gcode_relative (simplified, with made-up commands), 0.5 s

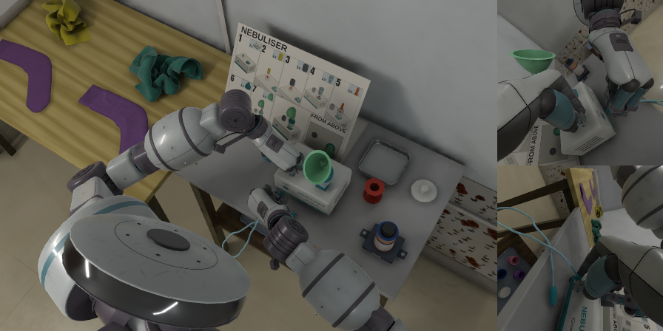R 498 223 834, 67 19 -72, -21 98 7, 1, tips 21 44 153, 24 73 155, 9 56 79. L 559 240 894, 21 -5 -98, -21 97 -9, 0, tips 21 -50 152, 26 -67 155, 9 -54 85. Base. Camera 102 -289 2220, 26 41 -88, 74 -66 -9

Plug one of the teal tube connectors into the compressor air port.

T1 G91 G1 X0.0 Y0.0 Z0.0 A0.0 B0.0 C0.0 S0.0
